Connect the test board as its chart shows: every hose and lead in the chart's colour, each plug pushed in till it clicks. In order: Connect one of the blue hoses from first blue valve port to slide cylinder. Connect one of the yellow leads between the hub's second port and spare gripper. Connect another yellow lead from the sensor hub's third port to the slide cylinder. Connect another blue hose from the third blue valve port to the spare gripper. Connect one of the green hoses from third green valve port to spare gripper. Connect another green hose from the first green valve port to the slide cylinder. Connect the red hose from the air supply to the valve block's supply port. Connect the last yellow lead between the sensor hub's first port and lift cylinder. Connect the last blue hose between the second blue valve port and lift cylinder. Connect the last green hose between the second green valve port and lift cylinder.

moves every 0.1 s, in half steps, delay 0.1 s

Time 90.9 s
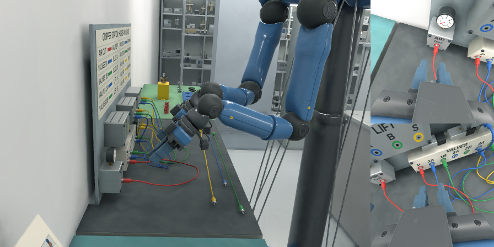C517 R485596525431571512517500598023e570570585 L482598477430570487482500598023e597579511

R535508606500532500500 L544494503500472500500
R532512610502530499500 L538504499500470500500
R532512610503530501500 L535510496500470500500
R531514608503530501500 L533514496500472500500
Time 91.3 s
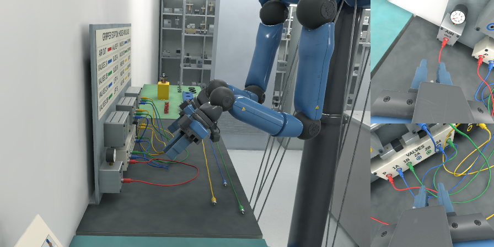C517 R492598545434571525536500593023e575574594 L491597477434570474463500593023e604578513

R531514608502530499500 L533512496500472500500
R532512610500532500500 L535512498500470500500
R534512609500532500500 L533512498500470500500
R534512609502530499500 L533514498499472498500
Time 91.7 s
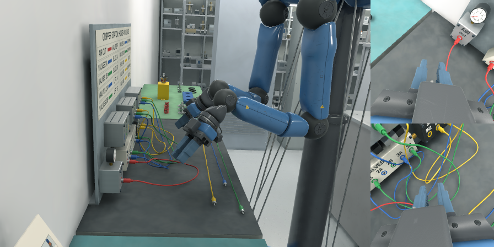C517 R499601569442571540556500583023e582577606 L499600476441570460443500582023e610578513

R533512607502530499500 L535514498500472500500
R532512605500530500500 L535514498500472500500
R535512606500530500500 L535514498500470500500
R535512606503530501500 L536512499500470500500
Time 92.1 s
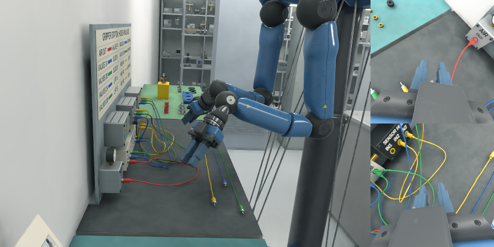C517 R506603593452571551574500568023e590579617 L507603476451570448427500568023e613577512

R534512605503530501500 L536512499500472500500
R534512605502530499500 L536512499499472498500
R534514605500528500500 L536514499499470498500
R534518603500528500500 L536514499500470500500
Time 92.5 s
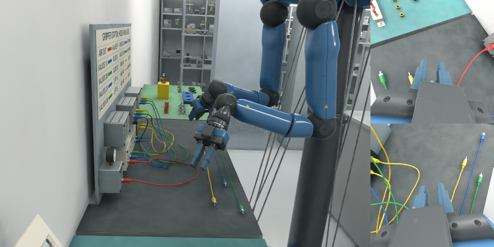C517 R514606619467571562588500547023e602578624 L516606476466570437412500548023e615577510

R533524601502528499500 L536520499500472500500
R532536597502528499500 L536536499502472499500
R529544590502526499500 L534548500502472499500
R524542570501520502500 L528546500500478500500
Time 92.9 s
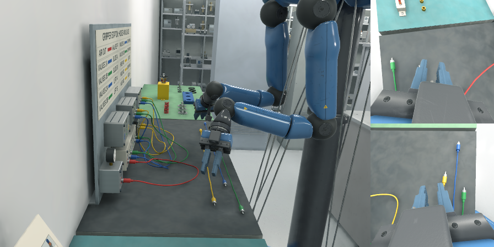C517 R521612639480571567596500530023e609577624 L523611476479570432404500530023e615577509

R515532548501514502500 L519536499500484500500
R509518524 L513520500
L504506500
hold
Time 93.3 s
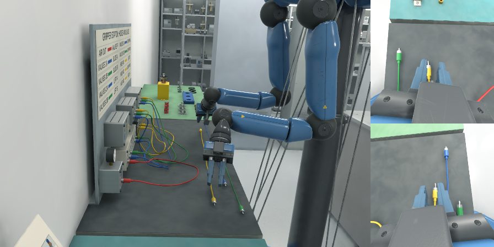C517 R525619650487571569598500519023e612577621 L528619476488570430401500517023e615577509

hold
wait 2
L500498500
hold
L500500500500498500500
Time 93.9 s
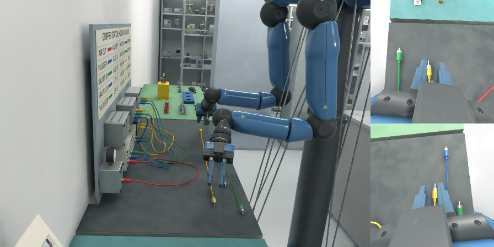C517 R525619650487571569598500519023e612577621 L528619476487571430402500517023e615577509

L500500500
hold
R500504500 L500502500
R500524500 L501524502
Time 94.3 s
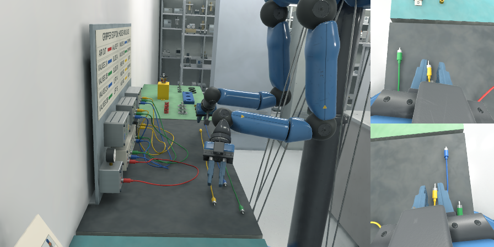C517 R525619650487571569598500519023e611577621 L528619476488571430401500517023e614577509

R498546501500502500500 L501548504499498498500
R498554501 L501556502
R500552500 L498554501
R500532500 L500532500
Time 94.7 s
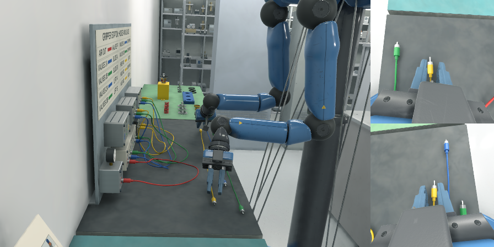C517 R524629650488571570598500518023e610577621 L528629476489570430401501516023e612577509

L503508501
hold
hold
R499500498500500500477 L500500500502500499477
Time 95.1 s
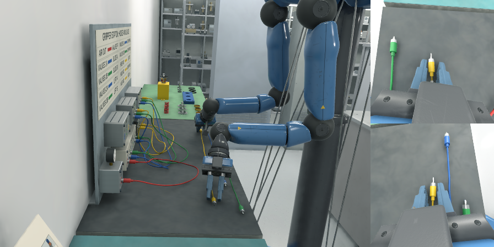C517 R524632650487571570598500518023e610577621 L528632476489570430401500516023e613577509

hold
hold
hold
hold
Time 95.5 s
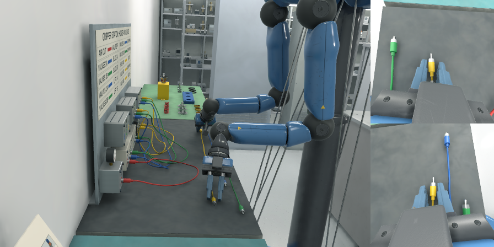C517 R524632650487570570598500518023e610577621 L528632476489571430401501516023e613577509

hold
hold
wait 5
R500470496500494500500 L500472506498504501500
R499442485500488500500 L499444513498510501500
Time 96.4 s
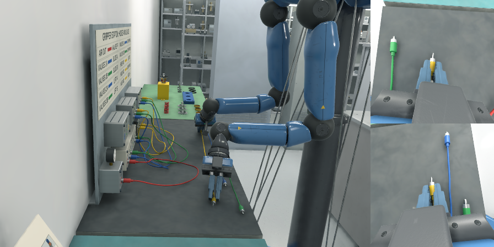C517 R524632650487571570598500518011e610577621 L528632476489571430401501516011e613577509

R485438471500480500500 L486436525500520500500
R469446462500472500500 L470440534500528500500
R459458458500466500500 L461452540500532500500
R454470455500464500500 L455464540500534500500
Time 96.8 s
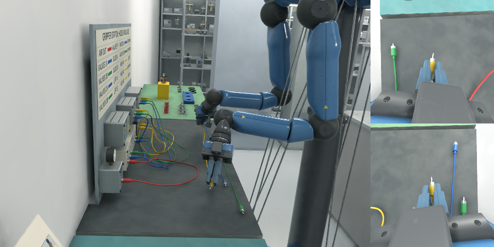C517 R521619644477571567595500533011e612576623 L525619482479571432405500530011e615577507

R454476455500464500500 L453468541500534500500
R454474455500464500500 L453470541500534500500
R454474455500464500500 L454468543500536500500
R456476455500464500500 L456468542500536500500
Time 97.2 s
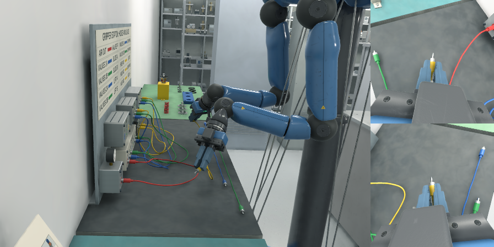C517 R511613634460571558582500557011e611577624 L514611491463571440416501553011e614577506

R455474453500464500500 L456468542501534502500
R455474453500464500500 L456468542501534502500
R455476453498464501500 L456468544500534500500
R457476454498464501500 L456468544500534500500
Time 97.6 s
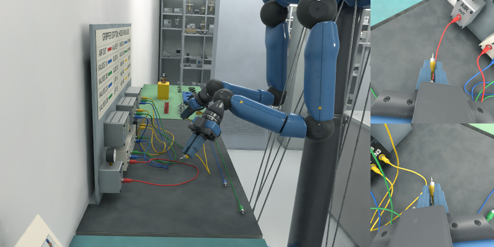C517 R501607624445571545563499578011e607577624 L505604500447570452433500574011e611578507

R457474454500466500500 L456468544500534500500
R457474452500466500500 L456468544502534499500
R457474452500464500500 L456468544502536499500
R457474452498464501500 L456468544500536500500
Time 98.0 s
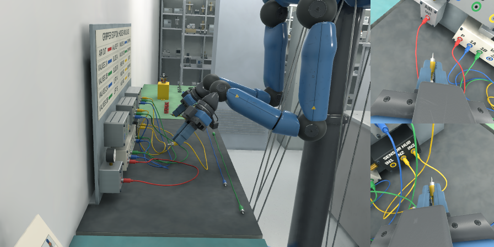C517 R491602613436571529540499592011e602578622 L495597510437571468455501589011e605578508

R453482453498464501500 L451470541500534500500
R446494458500464500500 L441474537501534502500
R431518470500468500500 L424482526501530502500
R423538482500472500500 L413490513500526500500
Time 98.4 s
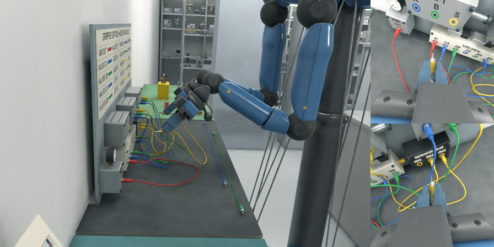C517 R478598602430571507510500599011e592579618 L481590520430570488483500599011e592579512

R435540490500480500500 L425496504500520500500
R454532496498488501500 L445498501500512500500
R478516499498494501500 L474498499500506500500
hold
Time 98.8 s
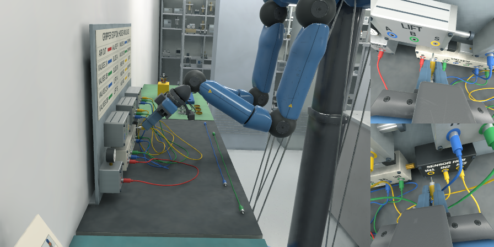C517 R465607600430571498497500600011e584578617 L466589521429571497496501600011e581577513

L504498500
hold
hold
hold
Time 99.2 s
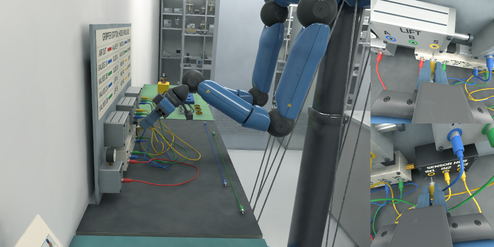C517 R466606600429571497496500600011e584578617 L467589521429571497496501600011e581577513

R497502499 L498502501
R499502498 L498502501
hold
hold
